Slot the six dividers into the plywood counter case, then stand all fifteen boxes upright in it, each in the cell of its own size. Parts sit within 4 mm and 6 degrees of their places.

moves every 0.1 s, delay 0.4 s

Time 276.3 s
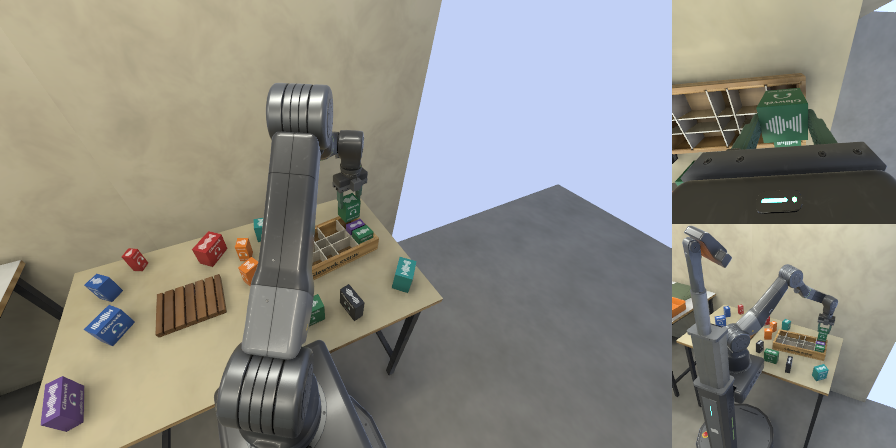C545 R513657430500600500586500552062e487547356

R499505499
R500504498
R500502498
hold
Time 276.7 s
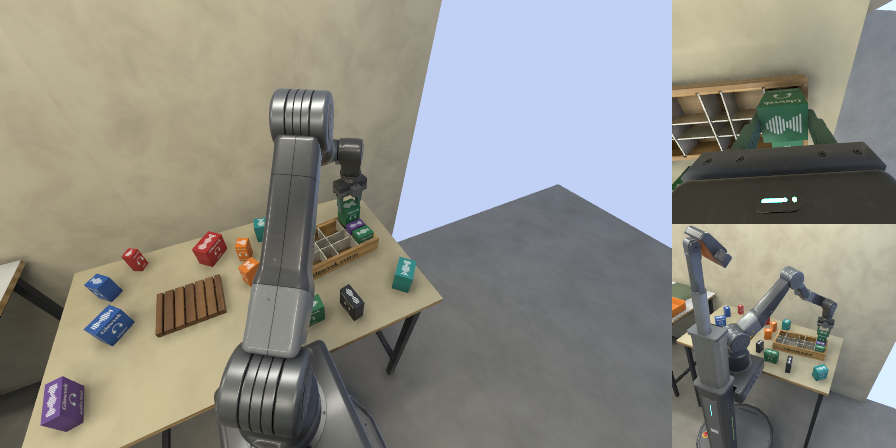C545 R513663430500600501586500552062e487549358

hold
R499504499
R500511499
R500518499
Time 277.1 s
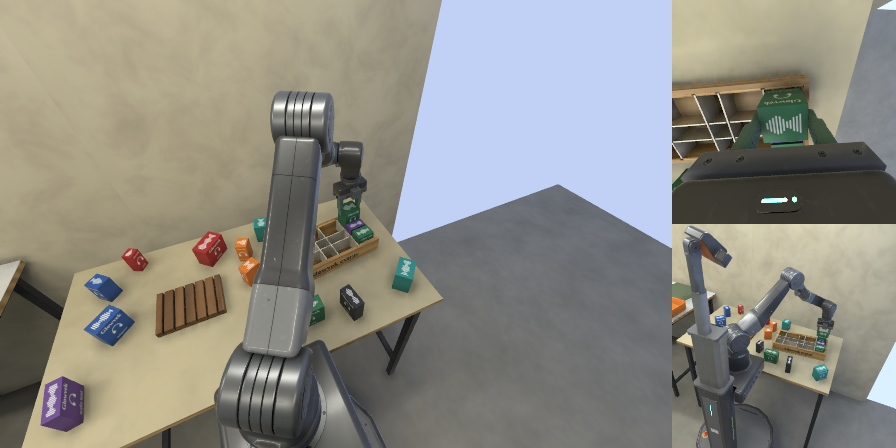C545 R513664429500600500586500552062e487550359

R500520499
R499517499
R499511499
R500507498
R500504499500500500509
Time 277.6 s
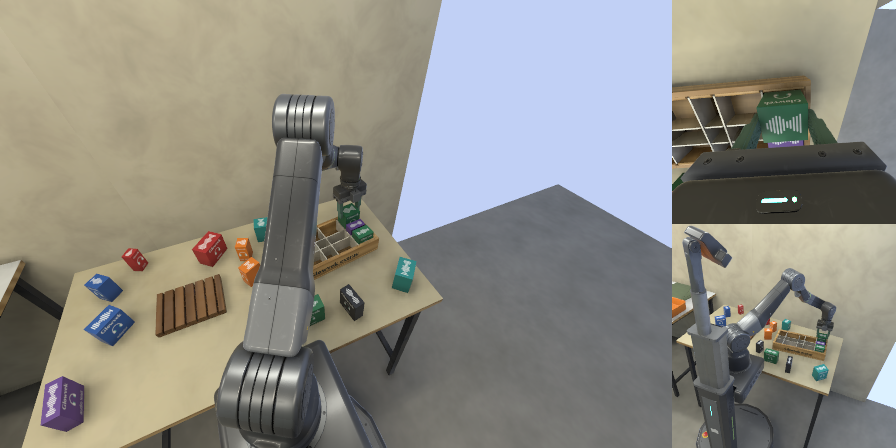C545 R513671430500600500586500552062e487554362

hold
hold
hold
R500497498
